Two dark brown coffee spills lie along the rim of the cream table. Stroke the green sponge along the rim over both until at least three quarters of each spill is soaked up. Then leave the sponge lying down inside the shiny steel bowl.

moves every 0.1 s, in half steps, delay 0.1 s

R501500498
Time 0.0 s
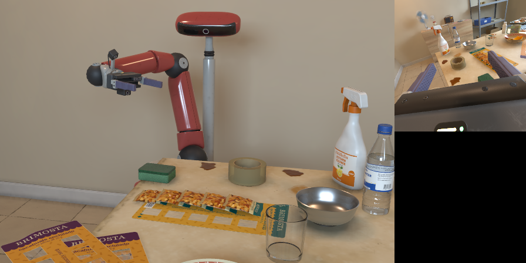C515 R464555585580507441441495420110e481550679

R501504492505500504500
R503512484509502513500
R507526470516504523500
R506538457525504531500
R508546449531506538500
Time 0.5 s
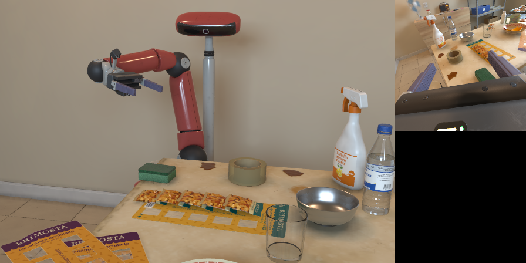C515 R465559581577522440440496420110e483549676

R510554445532508541500
R509556447532508541500
R510558445534508542500
R511562441536508543500
R512564440535508540500
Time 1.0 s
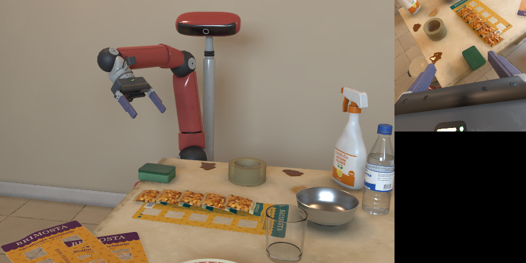C515 R467575566556566450436496423110e488546663

R513566438534508535500
R515568439532508530500
R513562451524506520500
R510548474512502508500
R504528491
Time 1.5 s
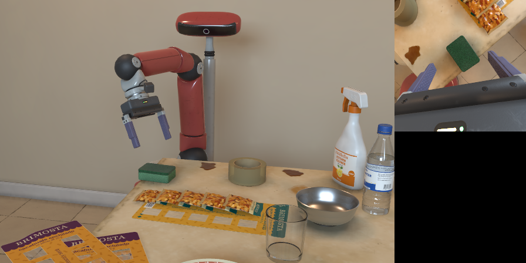C515 R471592550533590470432500426110e494547644

R500510500
hold
R499498502
hold
hold
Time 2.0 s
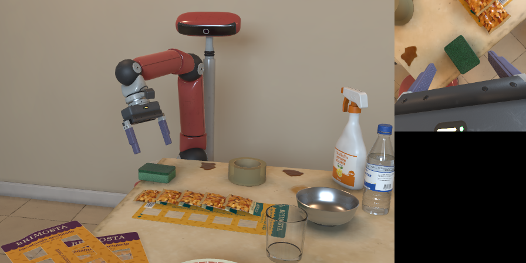C515 R471595550533590470432500426110e495547643

hold
R501498503
hold
hold
R500500500
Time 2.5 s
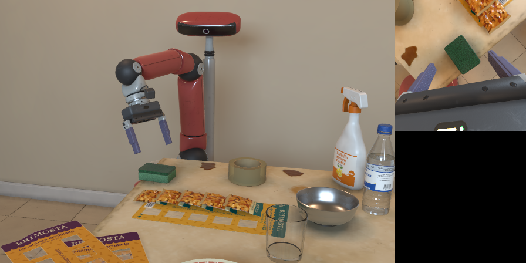C515 R471595550533590470432500426110e495547643

R503514499
R506528496
R507540494
R508548493500498500500
R510548493
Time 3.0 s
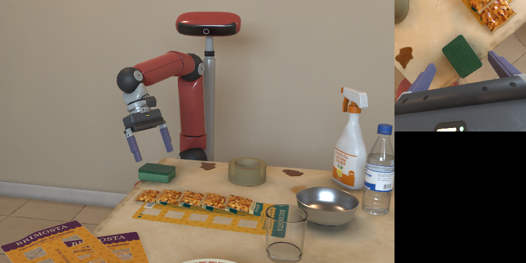C515 R472600549533590470432500426110e495547643

R509542495
R506534496
R504528495
R503514499
hold
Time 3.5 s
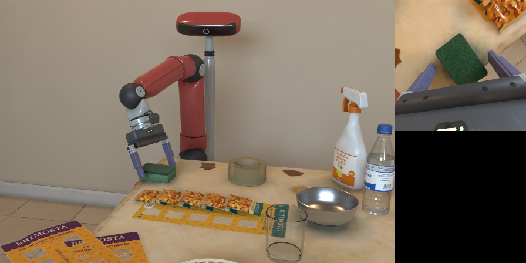C515 R474612547533590470433500426110e496547640

R499498502
hold
R499498502500500500460
R499498502500500500460
R500498500500500500460
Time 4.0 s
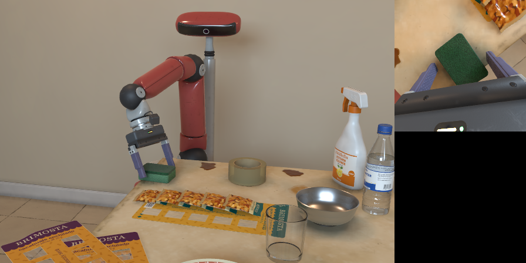C515 R474612547533590470433500426096e496547640

R502500501500500500460
R501500503500500500490
R499498502500500500490
R499500502500500500490
hold
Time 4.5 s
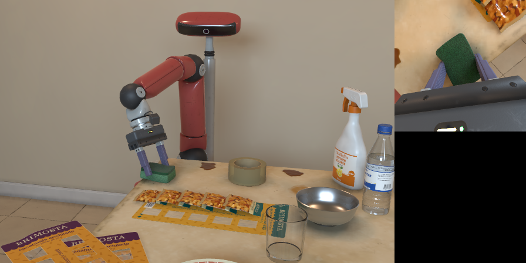C515 R474612547533590470433500426053e496547640

hold
R500500500
R500500500500500500497
hold
hold
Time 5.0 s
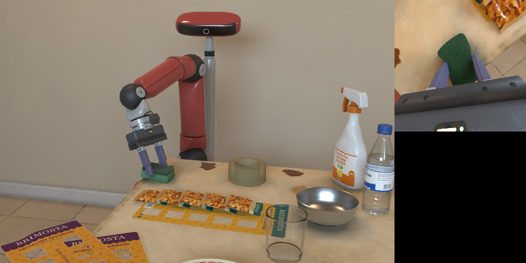C515 R474612547533590470433500426047e496547640

R506482507499498502500
R515466520498494504500
R532460545498484505500
R546466569497474507500
R551474582498466504500
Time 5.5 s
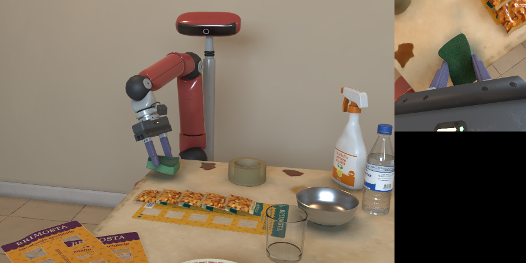C515 R479606554533590472440497420047e494546648

R546486587500464500500
R538496581502464496500
R534502570504468495500
R529510548504476495500
R523516528504484495500
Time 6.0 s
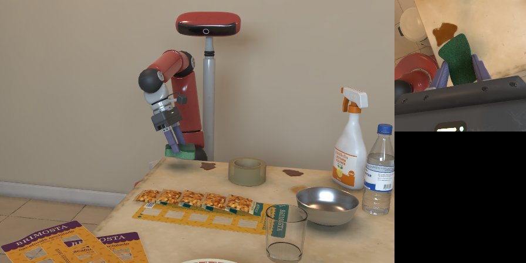C515 R489603573540590483465497406047e487547668

R512512512
hold
hold
hold
hold
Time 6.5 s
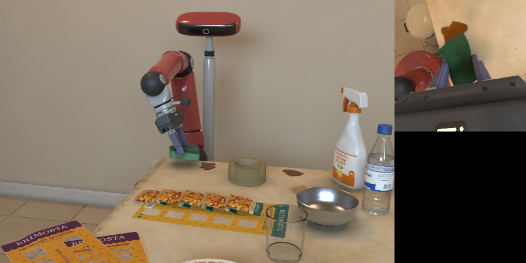C515 R493606577543590487472500404047e486547670

hold
R499500497
hold
hold
hold
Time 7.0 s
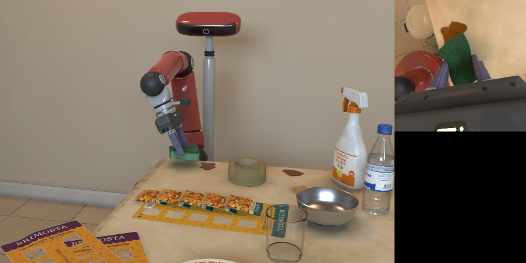C515 R492606577543590487472500404047e486547669

R507518499500498500500
R517536497500496500500
R532536493500496500500
R546526490500496500500
R556514488
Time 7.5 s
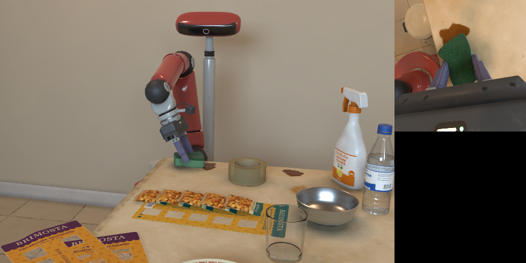C515 R497612576543590488474500403047e486547668

R561506486
R566504486
R568504487
R568502491
R567500497500502500500
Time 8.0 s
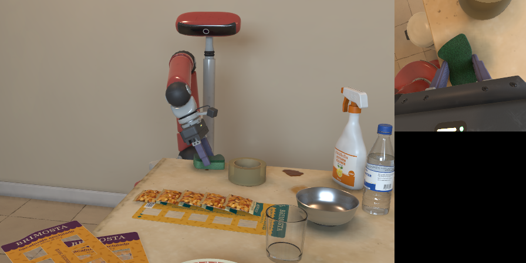C515 R512613573543590488475500403047e488547665

R566498504500504500500
R565498512500506500500
R565496516501508498500
R564494518501508498500e490502508
R563494516500508500500
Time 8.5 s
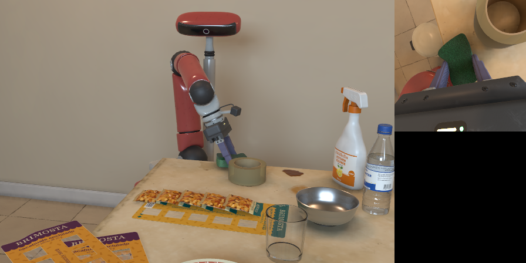C515 R530612574542590487471500404047e489547666

R563496511500508500500
R562498499500508500500
R562498489501506498500
R558500478499504497500
R553504469498504499500
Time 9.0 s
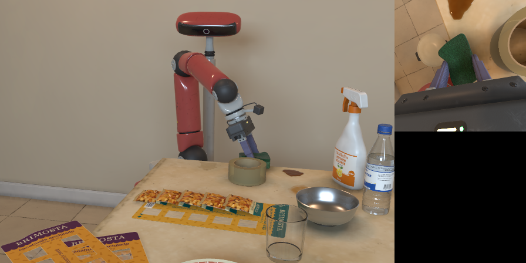C515 R549611575541590484463500407047e490546664

R550504461500504500500
R549506459
R549506459500502500500
R550506461498502499500
R552506467
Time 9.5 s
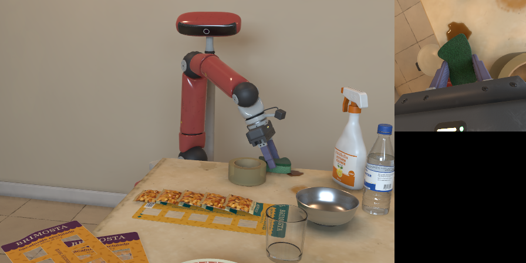C515 R564613564540590483461500408047e500546652

R556506473
R560504479
R562504484
R554504487
R544504491
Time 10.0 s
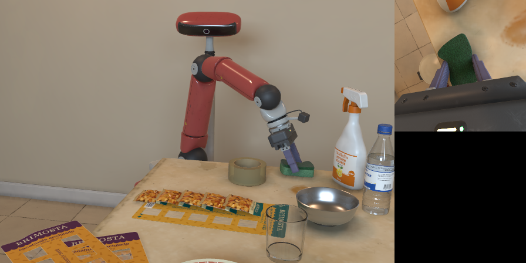C515 R578613558540590482461500408047e509548642

R524502496
hold
hold
hold
R499490488500504500500
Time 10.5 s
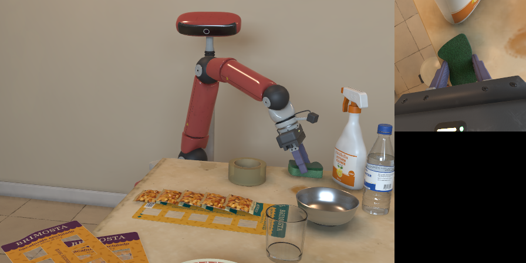C515 R584613557540590482461500408047e512549639

R496476470500508500500
R489468442498514499500
R480462418496520498500
R477462406496524500500
R479464401496526500500
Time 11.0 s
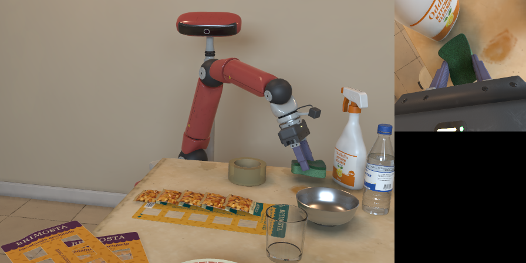C515 R583607545539589477452499413047e516551634

R486468399495528496500
R490470397493528492500
R492470396489526491500
R494470396488524488500
R493472394487524485500
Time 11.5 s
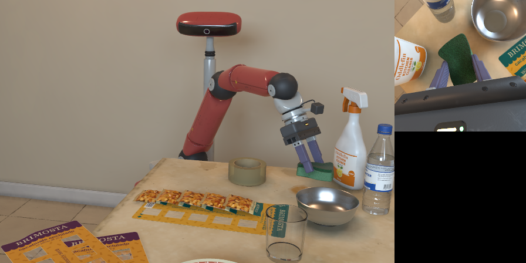C515 R579598514535586462429497429047e524559618

R493472394485522484500
R492474397482520485500
R490478405481518485500
R489486427483514488500
R491494452490510493500
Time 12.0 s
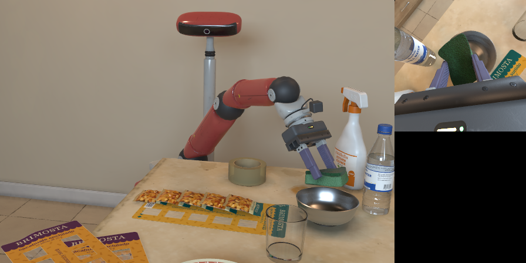C515 R578592486536574443417498445047e528572600

R496498476495504496500
hold
R499498502498500499500
hold
hold
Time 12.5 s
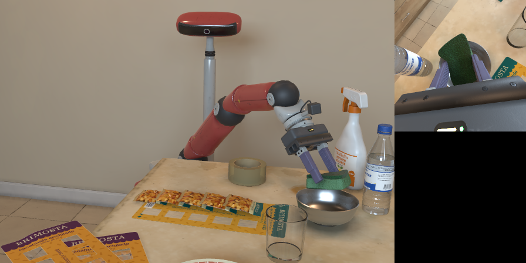C515 R577591482536571440415499447047e528576595

hold
hold
R498496504
hold
hold
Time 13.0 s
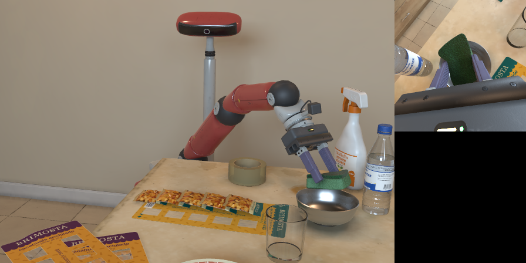C515 R577591482536571440415499447047e528576596

R497498503
hold
hold
hold
R499518502504500502500
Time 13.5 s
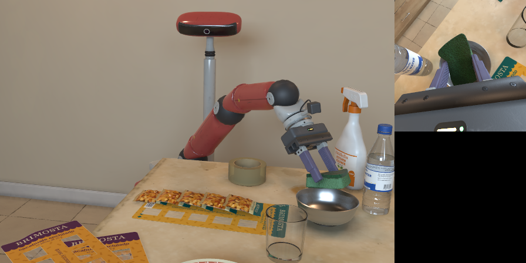C515 R577591482536571440415499447047e528576596

R501538503507500503500
R502548501509500504500
R499546502506500505500
R497542501505500504500
R497534501
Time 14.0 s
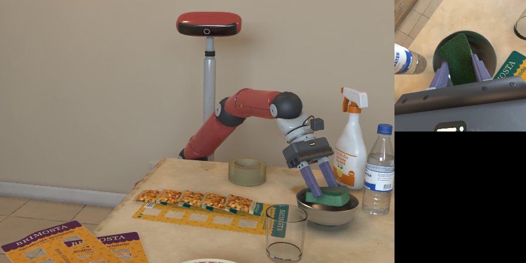C515 R577602482534576444415499447047e529577595

R497520501
hold
hold
hold
hold
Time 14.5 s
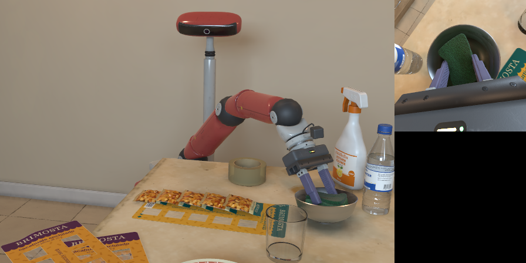C515 R577605482533576445415499447047e530577596

hold
hold
hold
hold
hold
